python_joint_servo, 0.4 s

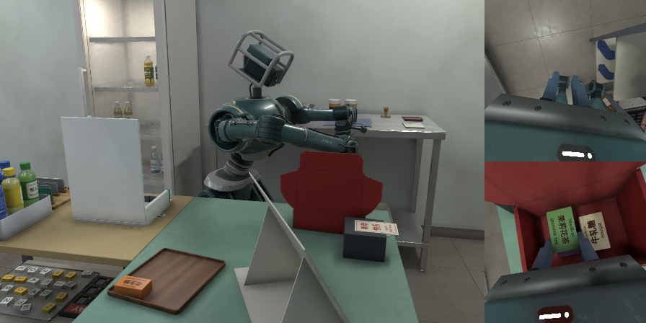R joints 102 29 -114 92 74 -98 135, 524 -243 54, 17 -57 -80, -96 -29 0, 45. L joints 83 55 -74 132 85 -98 75, 361 187 88, 15 0 -99, 0 -100 0, 25. Torso joints 285. Base. Camera 1018 -1452 559, -57 78 -26, 81 59 -1
right.servo_j([1.780, 0.498, -1.986, 1.605, 1.295, -1.708, 2.355])
right.gripper.move(0.045)
left.servo_j([1.443, 0.957, -1.297, 2.306, 1.478, -1.706, 1.317])
left.gripper.move(0.025)
torso.move(0.285)
base.move(0.000, 0.000, 0.000)

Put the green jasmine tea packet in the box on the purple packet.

right.servo_j([1.783, 0.501, -1.984, 1.610, 1.297, -1.712, 2.355])
right.gripper.move(0.042)
base.move(0.000, 0.000, 0.001)
